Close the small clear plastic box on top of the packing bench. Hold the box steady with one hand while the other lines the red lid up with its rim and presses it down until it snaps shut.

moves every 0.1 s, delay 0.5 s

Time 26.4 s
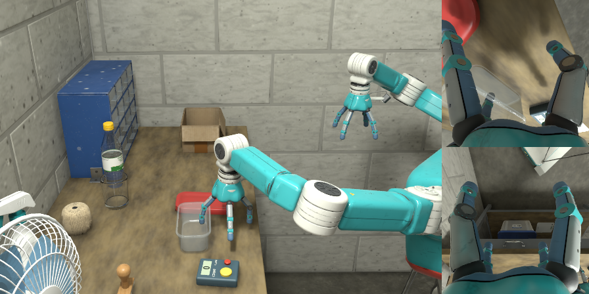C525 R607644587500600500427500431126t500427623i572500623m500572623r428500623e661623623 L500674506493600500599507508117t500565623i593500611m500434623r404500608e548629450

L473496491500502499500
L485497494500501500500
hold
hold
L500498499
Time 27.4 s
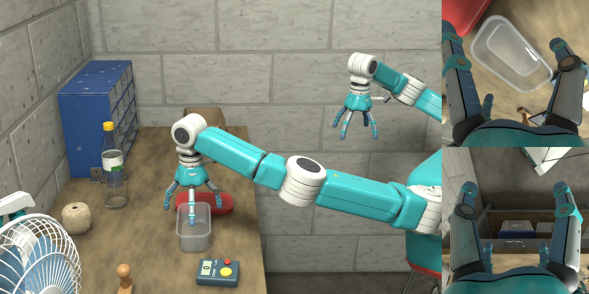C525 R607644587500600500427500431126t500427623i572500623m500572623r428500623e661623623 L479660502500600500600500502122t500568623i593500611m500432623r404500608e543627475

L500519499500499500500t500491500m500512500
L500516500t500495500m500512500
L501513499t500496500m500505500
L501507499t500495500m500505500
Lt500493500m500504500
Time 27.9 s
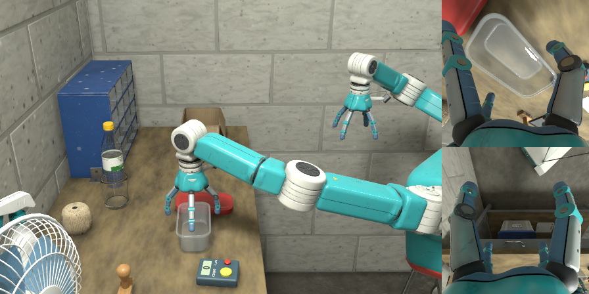C525 R607644587500600500427500431126t500427623i572500623m500572623r428500623e661623623 L478665502500600500600500502108t500560623i593500611m500439623r404500608e542629473

Lt500502500
Lt500499500i501500499m500510499r503500502
Lt500496500i498500501m500514499r505500504
Lt500491499i496500504m500516498r505500504
Lt500489499i494500504m500515498r505500504
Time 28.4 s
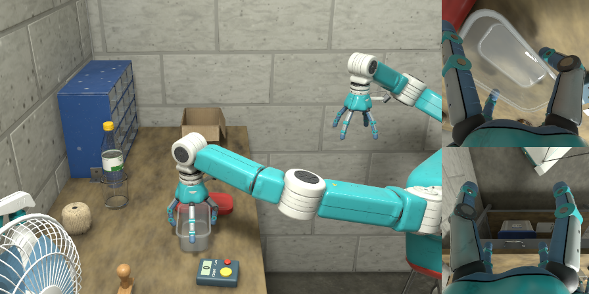C525 R607644587500600500427500431126t500427623i572500623m500572623r428500623e661623623 L478673502500600500600500503087t500551623i593500611m500451623r404500608e542633469

Lt500489499i494500505m500515498r505500504
Lt500491500m500513499r505500504
Lt500494500m500511499r506500504
R499499499500500501500 L500496499
R494501498500499505500e503497502 L500484500500498500500t500490500m500515498
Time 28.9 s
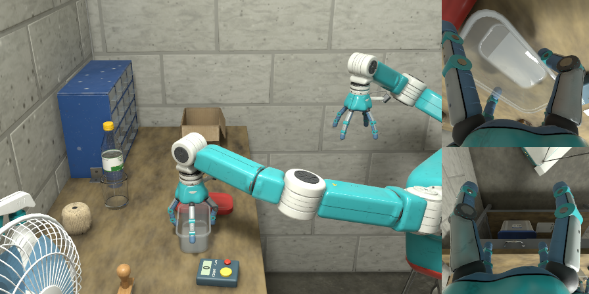C525 R607644587500600500427500431126t500427623i572500623m500572623r428500623e661623623 L478673502500600501600500503079t500550623i592500612m500457623r408500612e542633469

R488503497499499509500e506494504 L502471502500495500500m500516497r506500504
R482505496498498514500e509492506 L507465513500487500500
R477507495498498517500e508497508 L512467526500479500500i494500504e504483518
R474509495498498519500e505506509 L517479537499474500500
R472509494498498520500e502515510 L520491544500471500500i495500503r506500504
R472510494497497521500e499521510 L520499545500470500500i495500503
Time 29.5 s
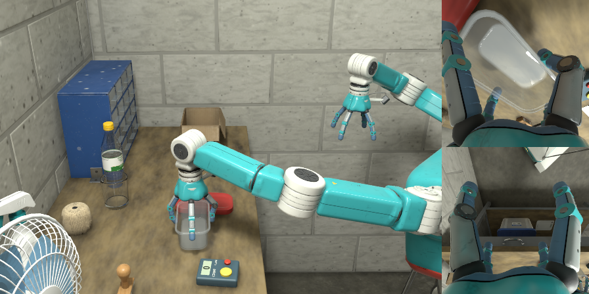C525 R605645587495600500428497431126t500427623i572500623m500572623r428500623e661623623 L478669502500600500600500505079t500549623i591500613m500457623r411500614e542632470

R472510494497497521500e500524511 L520499546500470500500i494500503r506500503
R472509495497498521500 L521498547500470500500
R472509493498498520500 L521498546501470500500
R472510493498498520500 L521498546501470500500i494500503r505500503
R472510494497498521500 L521498546500470500500
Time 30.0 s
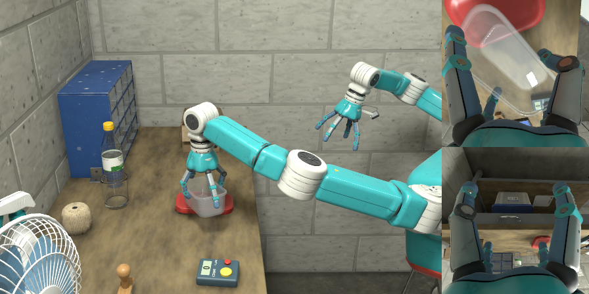C525 R590649585463593497436472428126t500427623i572500623m500572623r428500623e664623627 L486658519500600500589500546079t500550623i586500616m500457623r414500616e543625478

R472510495497497521500 L521498546500470500500
R472510494498497521500 L520499545500470500500
R471510494498498521500 L519499544501471500500
R471511494497498520500 L519501541501473500500i495500503
R471511494497498520500 L517509533500475500500
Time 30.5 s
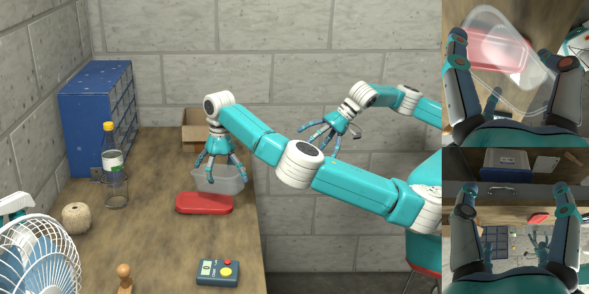C525 R572655582428569491457446427126t500427623i572500623m500572623r428500623e663638632 L499658546499600500546500589079t500550623i583500618m500457623r415500616e545624493

R472510494498498520500 L514519524500479500500
R474509494498498519500 L510524513500485500500i494500503
R478507495498498517500 L506523505500491500500
R482506496499499514500 L503519500500495500500
R486504498499499510500 L502514499
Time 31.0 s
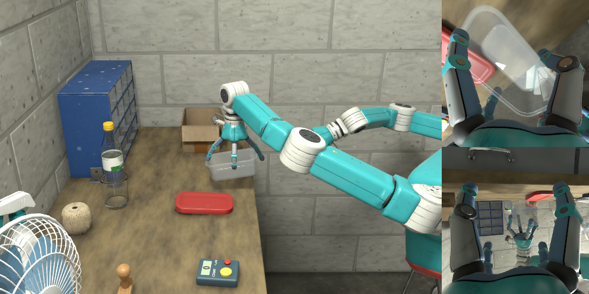C525 R555661580409538485484432428126t500427623i572500623m500572623r428500623e660656630 L510660568500600500497500600079t500550623i581500619m500457623r415500616e550624510

R492502499499500506500 L500512499
R497501500500500502500
hold
hold
hold
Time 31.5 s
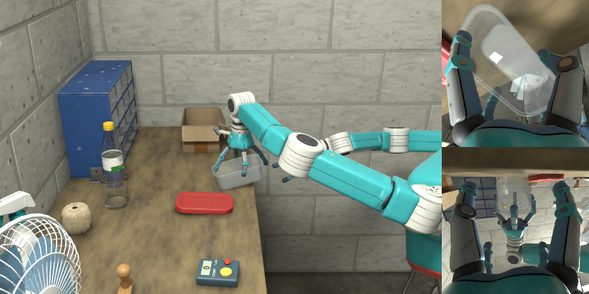C525 R544664578402512482505430429126t500427623i572500623m500572623r428500623e658671624 L514669572498600500480499598079t500550623i579500620m500457623r416500617e548628510

hold
R498498500
hold
R498499500
hold
hold
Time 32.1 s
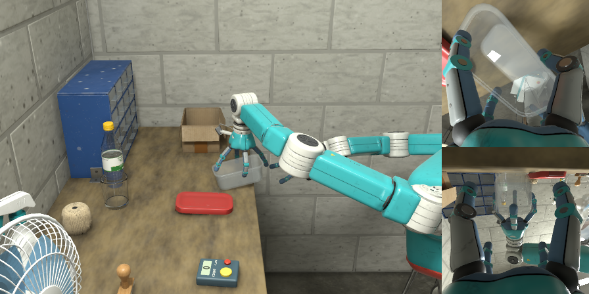C525 R543665578402509481507430429126t500427623i572500623m500572623r428500623e657674622 L514670572496600500480499598079t500549623i579500620m500457623r416500617e548628509

L501505499500500500500
L504501500499500505500
L504501500499500506500
L504501499500500505500
R501498499 L505502499500500505500
L504503500499500505500
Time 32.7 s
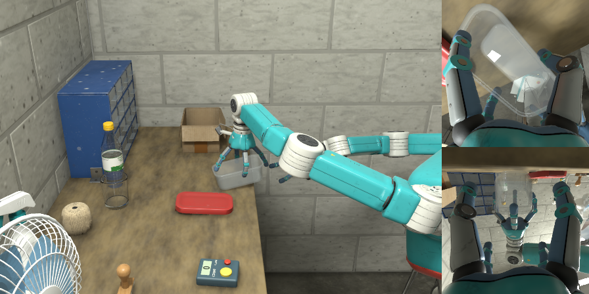C525 R543665578402509481507430429126t500427623i572500623m500572623r428500623e657674622 L514670573494600500479499598079t500549623i579500620m500457623r416500617e548628508

L503502500
hold
hold
L500499499500500500500t500492499i497500501m500512498r503500502
L500498499t500497500i499500500m500504500r501500501
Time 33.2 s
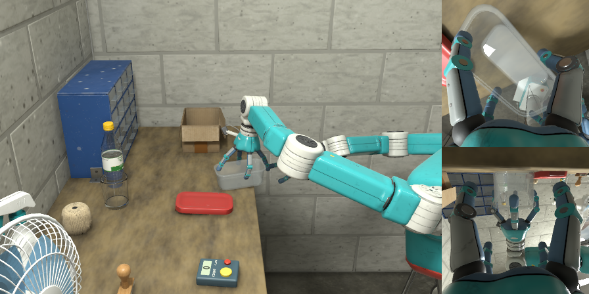C525 R542665578402509481507430429126t500427623i572500623m500572623r428500623e657674622 L516672573483598498479498598079t500550623i578500620m500457623r415500617e547627505

Lt500501500i501500500m500499500r501500500
Lt500502500i501500500m500498500r501500500
Lt500503500i500500501m500497500
L500497500t500504500i499500500m500496500
L499490499t500511500i508500495m500484500r496500498
L497481498t500519500i513500492m500478500r495500497
L489475490500502499500t500512500i513500492r491500494
R499498499 L480475480500504498500t500507499i510500492r492500495
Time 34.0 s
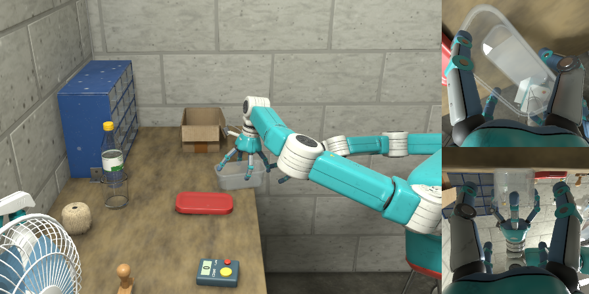C525 R542665578402509481507430429126t500427623i572500623m500572623r428500623e657674622 L516672573482598498479498598084t500552623i579500620m500454623r415500616e547626505

R491496498 L474483468500507497500r493500495
R483493497 L472493461500509495500t500500499i503500497
R478494495500499500500 L470499457500509494500
R478496494 L471500457500509495500i506500495
R478497495 L472504459500508496500t500500501
